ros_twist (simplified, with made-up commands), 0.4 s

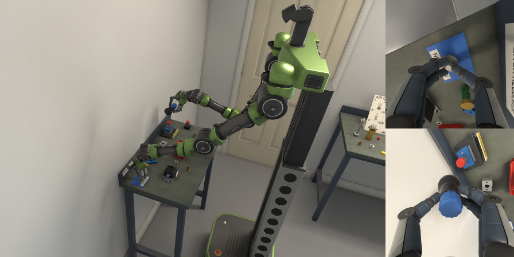R 676 -267 1103, 56 -5 -83, -71 50 -50, 29, tips 0 -24 145, 12 22 145, -12 20 145. L 693 215 890, -6 3 -100, 86 -50 -7, 3, tips 0 11 145, 12 -9 146, -12 -9 146. Base. Camera 173 1297 2094, 18 -80 -57, -96 -27 9

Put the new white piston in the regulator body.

right_twist: {linear: {x: 0.000, y: 0.000, z: 0.000}, angular: {x: 0.00, y: 0.00, z: 0.00}}
right_gripper: {position: 0.014}
right_thumb: {thumb_x: 0.000, thumb_y: 0.000, thumb_z: -0.003}
right_index: {index_x: 0.000, index_y: 0.003, index_z: 0.002}
right_middle: {middle_x: 0.000, middle_y: 0.000, middle_z: 0.000}
left_twist: {linear: {x: -0.006, y: -0.005, z: 0.129}, angular: {x: 0.00, y: 0.00, z: -0.04}}
left_gripper: {position: 0.000}
left_thumb: {thumb_x: 0.000, thumb_y: 0.000, thumb_z: 0.000}
left_index: {index_x: 0.000, index_y: 0.004, index_z: -0.002}
left_middle: {middle_x: 0.000, middle_y: 0.000, middle_z: 0.000}
cmd_vel: {linear: {x: 0.000, y: 0.000}, angular: {z: 0.000}}
